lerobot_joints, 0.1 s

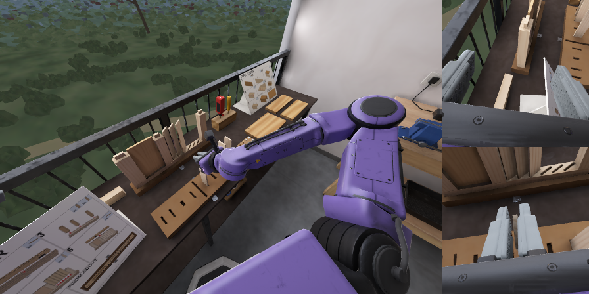R joints 122 53 53 139 18 60 72, 489 -96 1034, 76 31 -58, 40 -92 3, 13. L joints 125 98 74 102 111 80 -82, 489 396 1179, 52 -69 -49, -84 -53 -15, 94. Torso joints 768. Base. Camera 123 -31 1484, 62 -27 -73, -40 -92 0
{"right_j1.pos": 122.3, "right_j2.pos": 52.8, "right_j3.pos": 52.6, "right_j4.pos": 139.1, "right_j5.pos": 17.5, "right_j6.pos": 59.9, "right_j7.pos": 71.9, "right_grip.pos": 14, "left_j1.pos": 125.2, "left_j2.pos": 98.3, "left_j3.pos": 74.2, "left_j4.pos": 102.4, "left_j5.pos": 111.2, "left_j6.pos": 80.0, "left_j7.pos": -81.8, "left_grip.pos": 100, "t1.pos": 768.0, "forward.pos": 0.0, "left.pos": 0.0, "turn_left.pos": 0.0}

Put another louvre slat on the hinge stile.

{"right_j1.pos": 122.3, "right_j2.pos": 52.8, "right_j3.pos": 52.6, "right_j4.pos": 139.1, "right_j5.pos": 17.5, "right_j6.pos": 59.9, "right_j7.pos": 71.9, "right_grip.pos": 0, "left_j1.pos": 125.2, "left_j2.pos": 98.3, "left_j3.pos": 74.2, "left_j4.pos": 102.4, "left_j5.pos": 111.2, "left_j6.pos": 80.0, "left_j7.pos": -81.8, "left_grip.pos": 100, "t1.pos": 768.0, "forward.pos": 0.0, "left.pos": 0.0, "turn_left.pos": 0.0}
